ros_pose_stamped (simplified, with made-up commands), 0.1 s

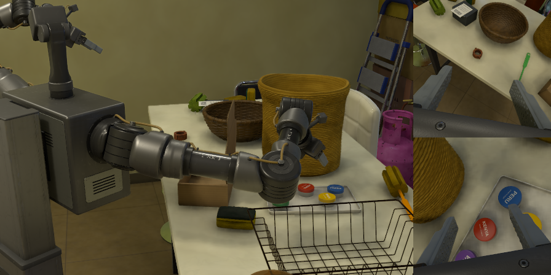R 658 -410 149, 71 12 -69, -2 -98 -19, 69. L 424 402 420, 78 -17 -60, -20 -98 0, 78. Base. Camera -706 -1352 800, 65 68 -34, 72 -70 -2
right_pose: {position: {x: 0.6581, y: -0.4098, z: 0.1487}, orientation: {x: -0.918, y: 0.048, z: -0.385, w: 0.083}}
right_gripper: {position: 0.0686}
left_pose: {position: {x: 0.4239, y: 0.4018, z: 0.4199}, orientation: {x: 0.891, y: -0.091, z: 0.443, w: 0.048}}
left_gripper: {position: 0.0780}
base: {forward: 0.0000, left: 0.0000, turn_left: 0.000}

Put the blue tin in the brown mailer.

right_pose: {position: {x: 0.6862, y: -0.4289, z: 0.1109}, orientation: {x: -0.925, y: 0.073, z: -0.374, w: 0.016}}
left_pose: {position: {x: 0.4240, y: 0.4016, z: 0.4200}, orientation: {x: 0.891, y: -0.091, z: 0.443, w: 0.048}}
base: {forward: -0.0001, left: 0.0000, turn_left: 0.000}
